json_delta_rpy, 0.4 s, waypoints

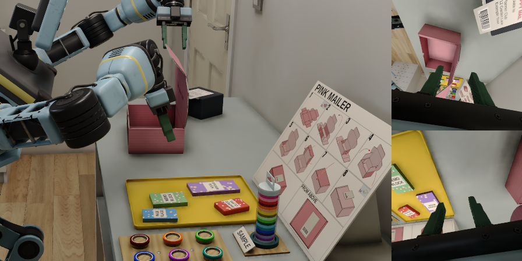R 539 -231 113, 34 -6 -94, -2 100 -7, 45. L 620 227 251, -3 -54 -84, 100 -4 -1, 51. Base. Camera 330 -1576 599, 19 92 -33, 98 -19 5

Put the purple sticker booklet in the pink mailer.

{"right": {"position": {"x": 104.5, "y": -106.4, "z": -25.8}, "rotation": {"roll": 2.7, "pitch": 12.6, "yaw": 2.6}}, "left": {"position": {"x": -0.3, "y": -0.5, "z": -0.4}}}
